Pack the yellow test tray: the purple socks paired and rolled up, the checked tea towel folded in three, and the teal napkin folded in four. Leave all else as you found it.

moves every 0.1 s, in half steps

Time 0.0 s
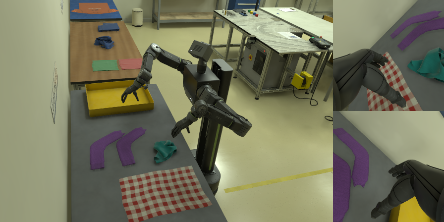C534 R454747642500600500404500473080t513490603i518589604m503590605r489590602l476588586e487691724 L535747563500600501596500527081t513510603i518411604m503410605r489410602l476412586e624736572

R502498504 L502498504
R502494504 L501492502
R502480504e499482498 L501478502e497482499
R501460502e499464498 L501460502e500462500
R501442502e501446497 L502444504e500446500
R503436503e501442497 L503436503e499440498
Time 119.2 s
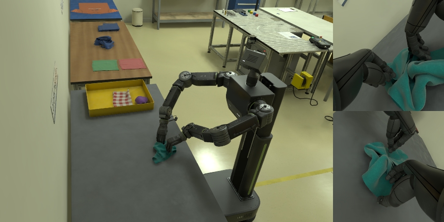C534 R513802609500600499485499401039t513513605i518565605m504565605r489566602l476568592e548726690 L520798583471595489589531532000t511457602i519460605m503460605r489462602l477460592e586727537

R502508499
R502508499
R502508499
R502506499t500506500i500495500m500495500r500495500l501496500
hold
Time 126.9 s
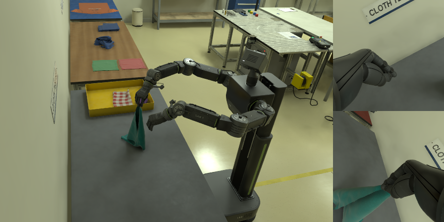C534 R474730604480598494454485413000t512540602i518538604m504543606r489539602l477540592e548695677 L492722544472593525594521528000t512456600i521460605m503459605r489458602l477456592e599697521

Lm501500500
Lm501500500
Lt497505502
Lt496505501
Lm499500500
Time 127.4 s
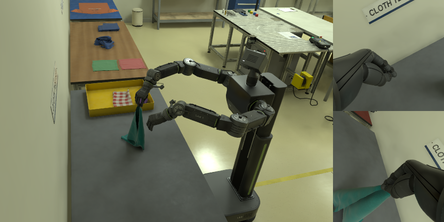C534 R474730604480598494454485413000t512540602i518538604m504543606r489539602l477540592e548695677 L492722544472593525594521528000t512455600i521460604m503459606r489458602l477456592e599697521

Li501499501
hold
hold
hold
hold
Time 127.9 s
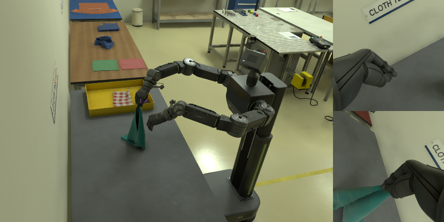C534 R474730604480598494454485413000t512540602i518538604m504543606r489539602l477540592e548695677 L492722544472593525594521528000t512456600i522460605m502459605r489458602l477456592e599697521

R512490502 L512504502i501499500
R522480499 L523508503t496506502i501498501m501499500r500498500l500499500e512496488
R537460499 L541518504t496514503i501492502m500493501r500493501l500495500
R548444499 L555524502t496512503i501494502m500496500r500496500l500496500
R558430499 L567530504t496517503i500490501m500491501r500493500l500494500
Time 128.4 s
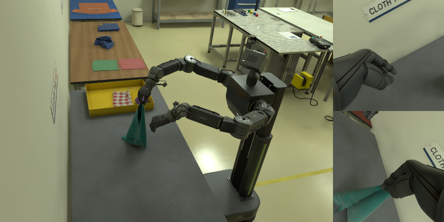C534 R479724604480598494454485413000t512540602i518538604m504543606r489539602l477540592e549691680 L498725545472593524594521528000t509466603i523453607m503455606r489453602l477452592e603697517

R564424497 L573534503t499507501i499495500m501496499r500498500
R568422497 L578538504t501508501i498492500m501492500r500493500l500495500
R568422497 L580538503500502500500t502501501i499497500m500499500r500499500l500498500
R573422497499502498500e526450519 L580540505496506502500t502505501i499492500m500494500r500494500l500494500e560516461
R577424497498506496500e529446518 L583542506494514507500t502500500i499495499m500499499r500499500l500498500e564518462
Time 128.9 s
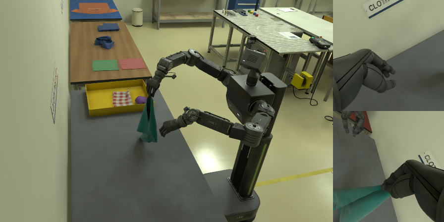C534 R492709603480598494453485413000t512540602i518538604m504543606r489539602l477540592e554681686 L513733545471593524594522527014t510475604i520449608m503447605r489447602l477445592e615700508

R586430498498514494500e535442520 L586544507488530514500t501506500i500491499m500494500r500494500l500493500
R594436496494522492500e539442520 L590546507483544521500t501500500i499499498m500501500r500501500l500500499
R601442496493528490500e544440520 L593550508477556527500t501505500i499495498m500495500r500495500l500495500
R605446496493532488500e547440517 L594552510474564531500t501502500i499498499m500498500r500498500l500498500
R603450497492534486500e547442513 L591550509473568533500t501507500i499493499m500492500r500492500l500493500
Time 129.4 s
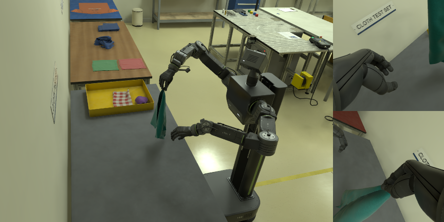C534 R511697602485599493439484423000t512540602i518538604m504543606r489538602l477540592e562669691 L530742546464591522592539492024t512479604i519442605m503443605r489442602l477440592e632706500

R599454497493532488500e546446506 L586548509475566533500t501511500i499489500m500489500r500489500l501491500
R582462498493526490500 L570538507480554528500i499490500m500490500r500490500
R561470500494520492500 L553528506485538522500l500494500
R536482502498512494500 L530516504490522513500
hold
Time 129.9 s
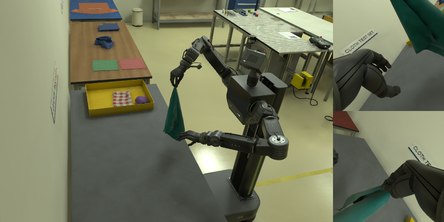C534 R525690601489599491427486434000t512540602i518538604m504543606r489539602l477540592e569661693 L541749547456587523577550460045t513489604i517432605m503432605r489431602l477430592e645709497

Ll500499500
R503498503
hold
hold
hold
